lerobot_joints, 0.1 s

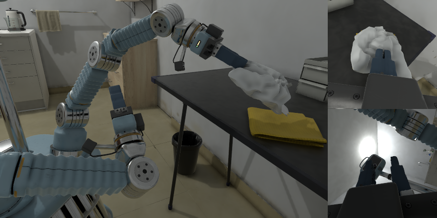R joints 17 46 41 87 70 103 -23, 449 -18 911, -57 61 55, -25 50 -83, 30. L joints -25 35 1 45 -39 47 20, 743 96 996, 90 -8 -43, -9 -100 0, 2. Torso joints 242. Camera 741 -458 1104, -31 86 -41, 94 34 1
{"right_j1.pos": 17.0, "right_j2.pos": 45.6, "right_j3.pos": 41.0, "right_j4.pos": 87.4, "right_j5.pos": 70.2, "right_j6.pos": 102.6, "right_j7.pos": -23.1, "right_grip.pos": 32, "left_j1.pos": -24.7, "left_j2.pos": 34.5, "left_j3.pos": 1.2, "left_j4.pos": 44.7, "left_j5.pos": -39.4, "left_j6.pos": 46.5, "left_j7.pos": 20.4, "left_grip.pos": 2, "t1.pos": 241.6}

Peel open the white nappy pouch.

{"right_j1.pos": 17.0, "right_j2.pos": 45.6, "right_j3.pos": 41.0, "right_j4.pos": 87.4, "right_j5.pos": 70.2, "right_j6.pos": 102.6, "right_j7.pos": -23.1, "right_grip.pos": 32, "left_j1.pos": -24.7, "left_j2.pos": 36.0, "left_j3.pos": 1.5, "left_j4.pos": 41.0, "left_j5.pos": -39.3, "left_j6.pos": 46.2, "left_j7.pos": 19.4, "left_grip.pos": 0, "t1.pos": 241.5}
